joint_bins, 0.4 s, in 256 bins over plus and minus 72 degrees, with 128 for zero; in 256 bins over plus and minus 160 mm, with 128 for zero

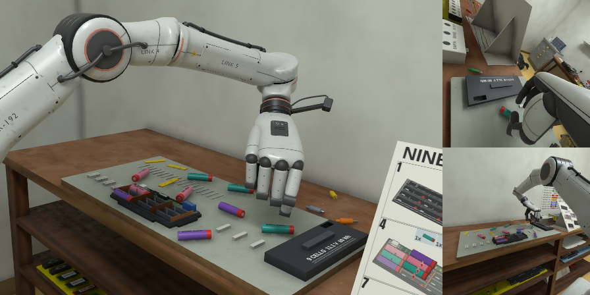R joints 13 46 58 -74 127 83, 635 -250 64, -3 1 -100, -78 -63 2, 10, tips 25 44 154, 25 90 157, 9 61 105, -14 57 94, -30 55 84. Torso joints 372. Base. Camera -110 -701 437, 74 61 -28, 64 -76 5

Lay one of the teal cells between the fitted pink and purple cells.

128 128 128 127 128 127 19 128 128 128 128 128 128 128 128 128 128 128 128 128 128 128 128 128 128 128
